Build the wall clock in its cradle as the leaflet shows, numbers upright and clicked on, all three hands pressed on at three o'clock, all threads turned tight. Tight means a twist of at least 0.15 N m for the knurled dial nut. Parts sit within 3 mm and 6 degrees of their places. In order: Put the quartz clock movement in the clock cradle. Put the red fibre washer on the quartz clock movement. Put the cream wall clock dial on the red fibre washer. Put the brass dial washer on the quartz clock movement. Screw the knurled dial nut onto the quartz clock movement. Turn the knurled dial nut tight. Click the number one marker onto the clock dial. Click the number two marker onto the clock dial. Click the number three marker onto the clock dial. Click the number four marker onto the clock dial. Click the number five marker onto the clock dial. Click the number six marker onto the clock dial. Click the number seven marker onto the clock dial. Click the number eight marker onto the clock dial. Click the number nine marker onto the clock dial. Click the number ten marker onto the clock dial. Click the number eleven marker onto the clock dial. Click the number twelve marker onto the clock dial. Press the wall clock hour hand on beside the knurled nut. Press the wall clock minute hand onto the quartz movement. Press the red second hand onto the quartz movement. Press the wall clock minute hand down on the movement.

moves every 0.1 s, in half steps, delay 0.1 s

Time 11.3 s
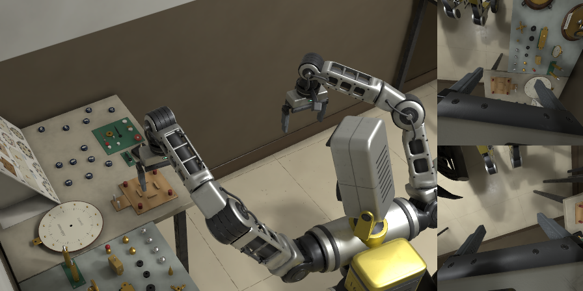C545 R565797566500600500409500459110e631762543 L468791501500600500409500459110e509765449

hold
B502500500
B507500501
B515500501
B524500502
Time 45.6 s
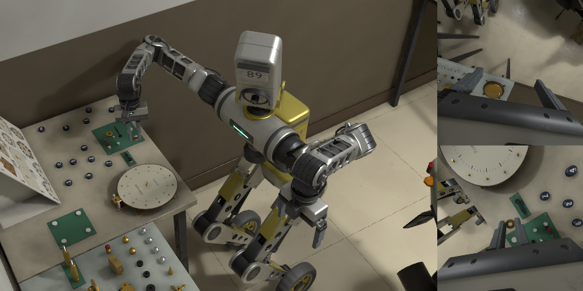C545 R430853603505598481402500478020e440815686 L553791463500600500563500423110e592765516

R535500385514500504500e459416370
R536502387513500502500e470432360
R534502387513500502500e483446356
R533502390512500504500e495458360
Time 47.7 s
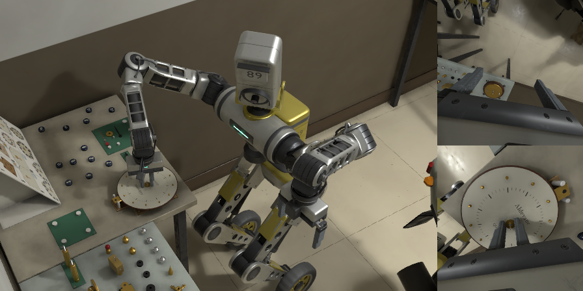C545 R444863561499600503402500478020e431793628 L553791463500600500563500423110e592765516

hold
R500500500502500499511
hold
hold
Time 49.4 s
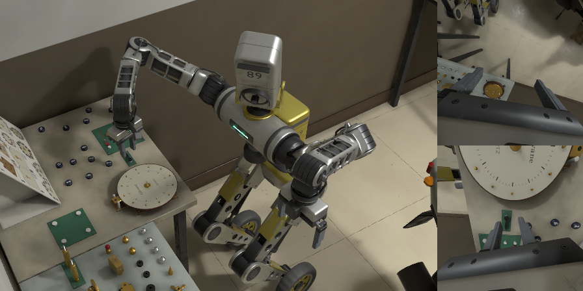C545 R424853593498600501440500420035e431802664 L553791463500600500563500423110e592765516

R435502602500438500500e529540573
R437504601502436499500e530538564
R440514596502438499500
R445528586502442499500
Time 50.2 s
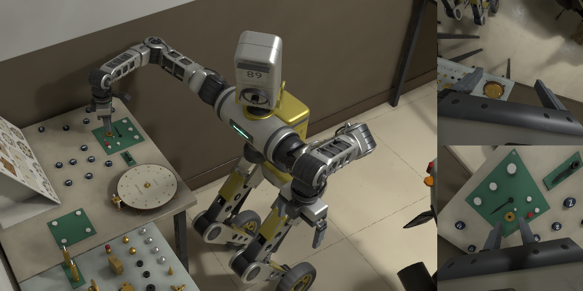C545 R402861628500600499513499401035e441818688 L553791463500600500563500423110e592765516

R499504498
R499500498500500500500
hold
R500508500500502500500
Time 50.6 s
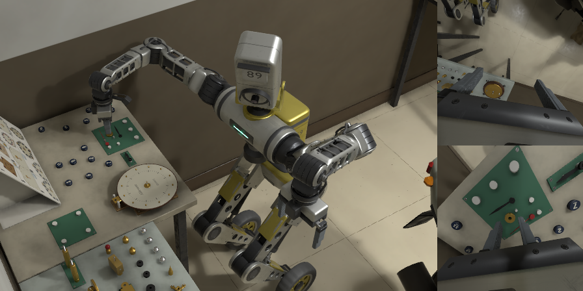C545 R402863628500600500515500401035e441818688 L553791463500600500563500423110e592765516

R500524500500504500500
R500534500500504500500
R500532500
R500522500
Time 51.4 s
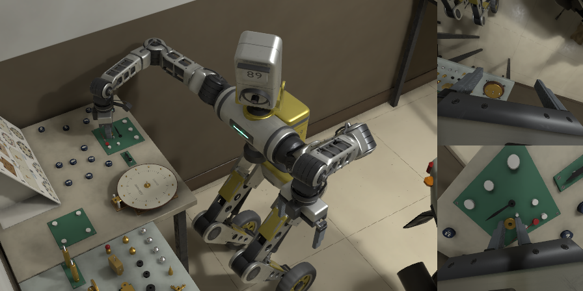C545 R402870628500600500513500401023e441819688 L553791463500600500563500423110e592765516

hold
R500490500
R500474500500498500500
R508450487500488500500
R523428463500472500500
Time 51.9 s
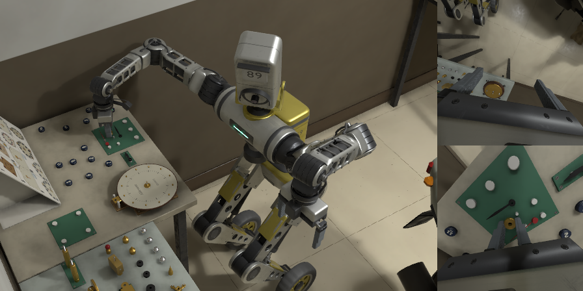C545 R402867628500600500514500401023e441819688 L553791463500600500563500423110e592765516

R541428433500460500500e477458463
R556452409500456500500e472448448
R565476394500454500500e468452437
R570492388499454498500e466458425
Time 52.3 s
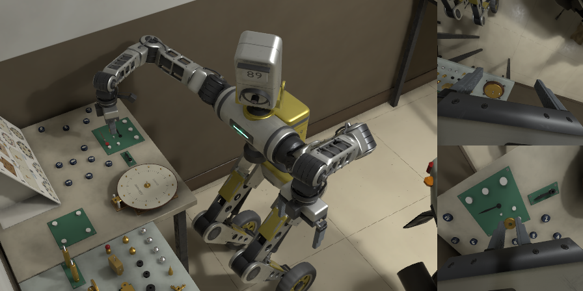C545 R410854615499600500538500408023e437811681 L553791463500600500563500423110e592765516

R571500385499454498500e468460416
R569502386499454498500e471462408
R569502386499454498500e476464398
R569500386497454499500e485468391
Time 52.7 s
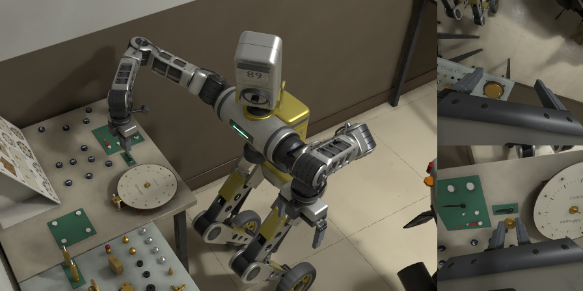C545 R425853592500600501567501426023e430802663 L553791463500600500563500423110e592765516

R570500388498454501500e490478389
R565502394498456501500e498482389
R554506414497466499500
R533514447499480498500
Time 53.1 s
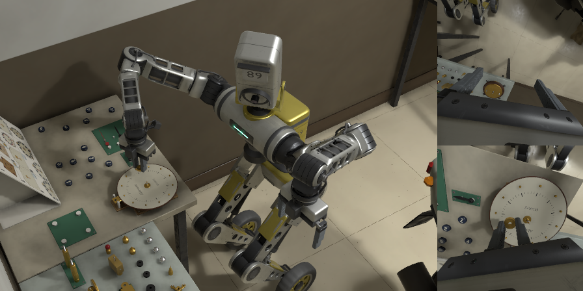C545 R439853568500600501588501452022e428796639 L553791463500600500563500423110e592765516

R513514477500490500500
R502508493
R499500498498500501500
hold
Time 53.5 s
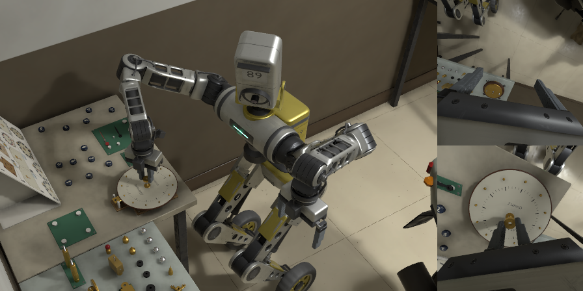C545 R444855561500600501592500462022e429797631 L553791463500600500563500423110e593765516

hold
R500512500
R499524498
R497530499
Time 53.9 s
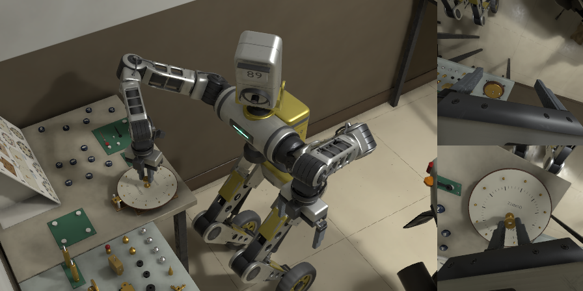C545 R444857561500600500592500461022e428798631 L553791463500600500563500423110e593765516

R500528500
R500518500
hold
hold
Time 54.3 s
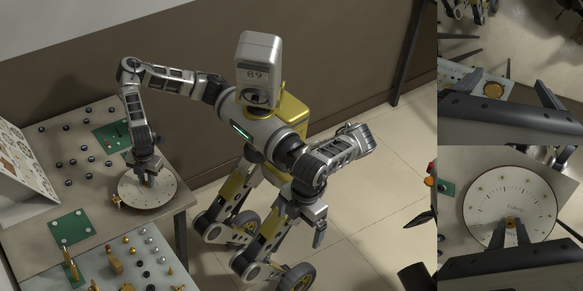C545 R444861561500600500592500461022e428799631 L553791463500600500563500423110e593765516

hold
R500500500
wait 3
R500502500500548500504
R498502501500596500500
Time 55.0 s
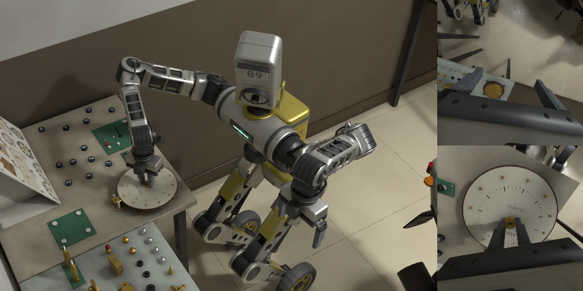C545 R444861561500600500591500458022e428799631 L553791463500600500563500423110e593765516

R498502501500616500500e506482500
R498502501500618500500
R498504501500618500500e509478501
R498504501500618500500
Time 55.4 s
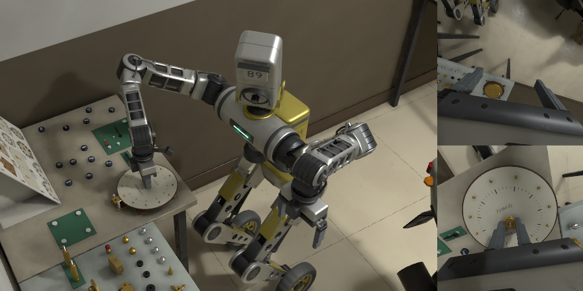C545 R444861561500600500529500404023e429796631 L553791463500600500563500423110e593765516

R498502501500618500500
R499504503500618500500e510478499
R501504502500618500500
R501502502500618500500
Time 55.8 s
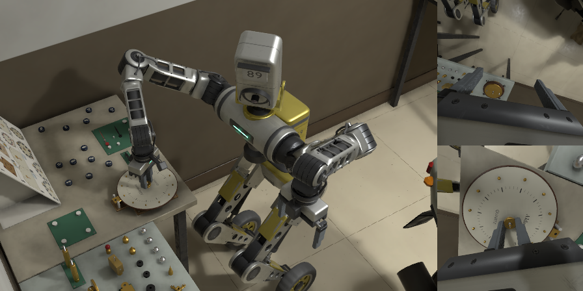C545 R444861561500600500446500416023e431792631 L553791463500600500563500423110e593765516

R501502502500618500500e515476495
R501502502500618500500
R500502500500618500500
R502504499502618499500e520470489
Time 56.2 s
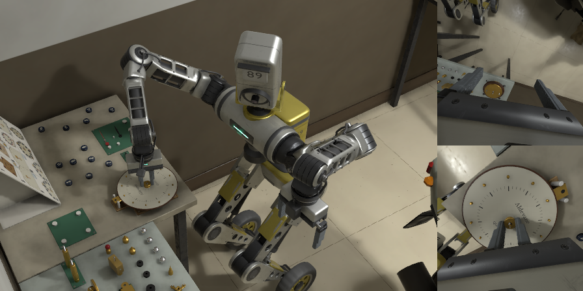C545 R444861561500600499401500486023e434787630 L553791463500600500563500423110e593765516

R502504499502618499500
R502502499500618500500e509488495
R500502500500618500500e499500498
R500502500500618500500e499500498
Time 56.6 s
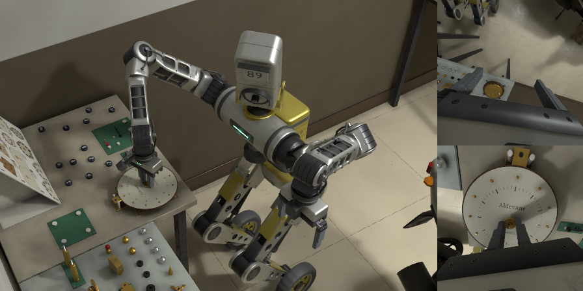C545 R444861561500600500425500567023e437782629 L553791463500600500563500423110e593765516

R501502497500618500500e499504496
R501502497500618500500
R499502498500618500500e501500497
R499502498500618500500
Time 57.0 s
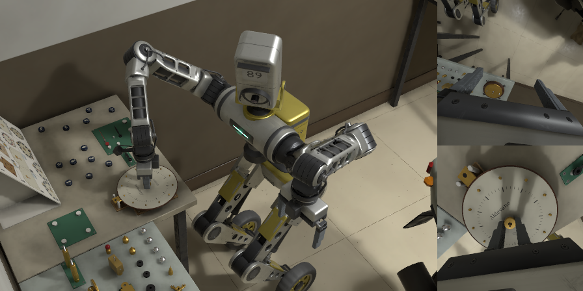C545 R444861561500600500503500600023e437782628 L553791463500600500563500423110e593765516

R499502498500618500500e497504499
R499502498500610500500
R499502498499570498500
R499502498500526500500
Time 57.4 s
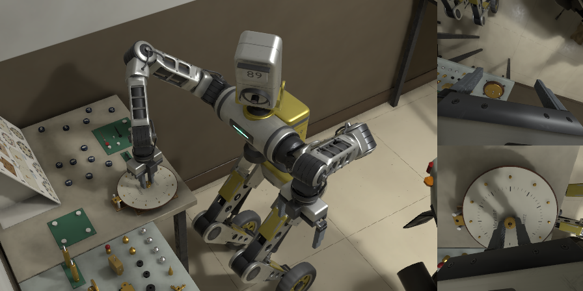C545 R444861561500600500574500568023e438781628 L553791463500600500563500423110e593765516

hold
hold
R500500500500500500500
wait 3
R500500500500500500511
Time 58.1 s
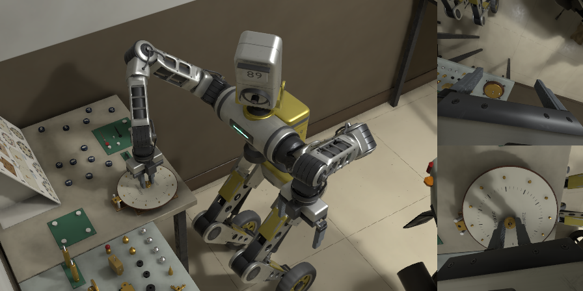C545 R444861561500600500577500564023e438781628 L553791463500600500563500423110e592765516

hold
R500500500500496500500
R500502500500460500500
R500502500500416500500
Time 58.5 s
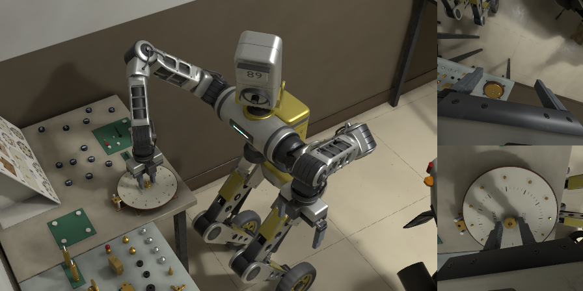C545 R444861561500600500575500567034e438781628 L553791463500600500563500423110e592765516

R500502500500390500500
R500500500500384500500
R501500502500384500500
R501500502500384500500e487522504
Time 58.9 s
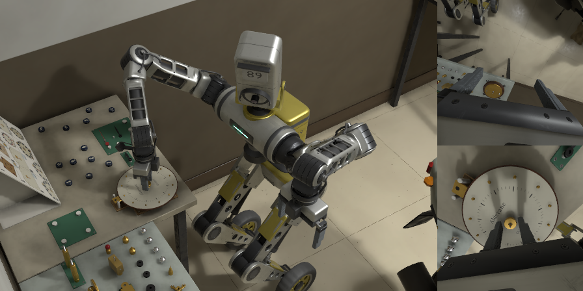C545 R444862561500600500494500600034e433788630 L553791463500600500563500423110e593765516

R498502501500382500500
R498502501500382500500
R500500500500384500500
R500498500500384500500e492516503
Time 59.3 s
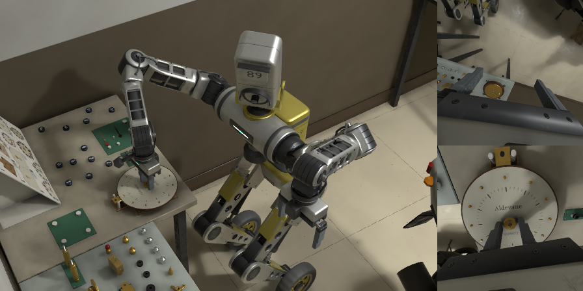C545 R444862561500600500428500569034e431792630 L553791463500600500563500423110e593765516

R500500500500384500500
R497500499500384500500
R500502500500384500500
R500500500500384500500e494516500
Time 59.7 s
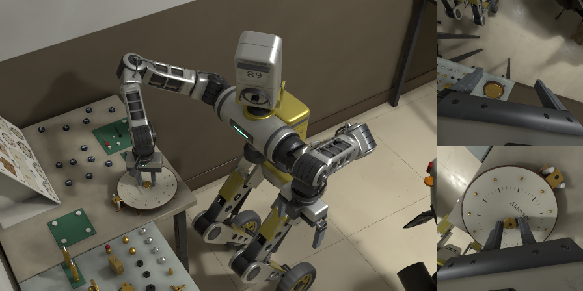C545 R444862561500600500400500491034e429796631 L553791463500600500563500423110e593765516

R500500500500382500500
R499500498500382500500
R499500498500384500500
R500500500500384500500e496514499
